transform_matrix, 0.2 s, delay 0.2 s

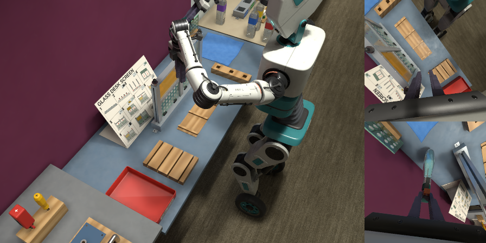R 708 -240 1025, 49 46 -75, -69 73 0, 20. L 440 290 1120, 0 0 -100, -87 50 0, 26. Base. Camera -97 1227 2108, 32 -56 -77, -87 -49 -1
right matrix: -0.540 -0.688 0.486 0.708 -0.515 0.726 0.455 -0.240 -0.666 -0.004 -0.746 1.025; gripper: 0.020
left matrix: -0.501 -0.865 0.001 0.440 -0.865 0.501 0.001 0.290 -0.001 0.000 -1.000 1.120; gripper: 0.026
base: 0.000 0.000 0.000

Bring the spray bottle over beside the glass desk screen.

right matrix: -0.383 -0.858 0.343 0.645 -0.639 0.514 0.572 -0.236 -0.667 0.000 -0.745 1.037; gripper: 0.000
left matrix: -0.501 -0.866 0.001 0.440 -0.866 0.501 0.001 0.290 -0.001 -0.001 -1.000 1.119
